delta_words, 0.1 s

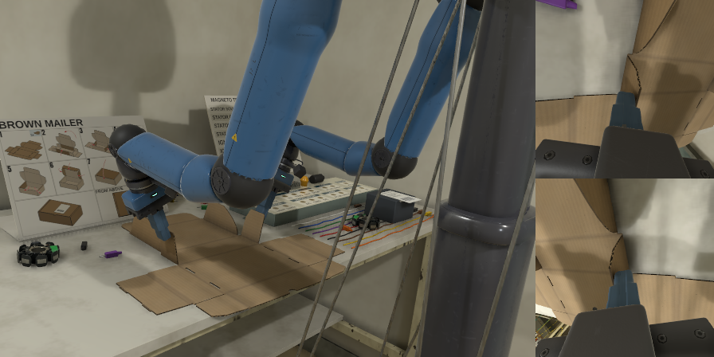R 18 393 1246, -28 92 -27, 66 39 64, 0. L -196 393 1037, 28 92 28, 66 -39 64, 0. Base. Camera 467, 2 23 97, 100 -9 0

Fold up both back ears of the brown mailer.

R left 22 down 12 near 21 tipaway 2 tipright 2 open 1 L right 22 down 12 away 22 tipnear 2 tipleft 2 B500500500
